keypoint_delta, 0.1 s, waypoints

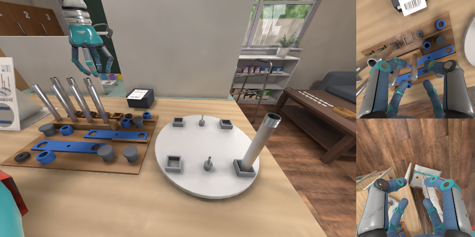R 458 -12 -110, 0 100 0, -88 0 -48, 46, tips 0 -30 123, 30 0 123, 0 30 123, -30 0 123. L -278 110 431, -1 100 1, 95 1 31, 46, tips 0 29 122, 30 0 123, 0 -30 123, -30 0 123. Base. Head 32 36. Camera 1129, 0 59 81, 100 0 0

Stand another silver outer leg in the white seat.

R500501500497500498504500503t500500500i500500500m500500500r500500500 L435501533505499505499500496t500500500i500500500m500500500r500500500 B500500500 E499500
